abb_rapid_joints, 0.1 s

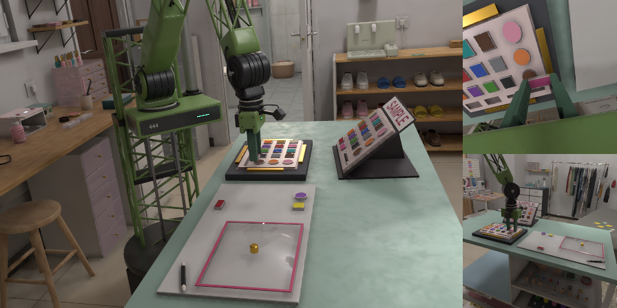R joints -4 39 114 0 26 -45, 779 52 52, 1 0 -100, 76 -65 1, 37. Torso joints 648. Base. Camera 1817 -479 495, -86 38 -34, 43 90 -10
MoveAbsJ [-4.2,39.2,114.2,-0.3,26.3,-44.6], vmax, fine, tool0;
g_MoveTo 36.6;
Set_torso [648.2];
Set_base [0.0,0.0,0.0];

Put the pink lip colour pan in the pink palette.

MoveAbsJ [-6.4,37.2,120.2,-0.4,22.3,-43.3], vmax, fine, tool0;
g_MoveTo 0.0;
Set_base [0.1,-0.1,0.0];
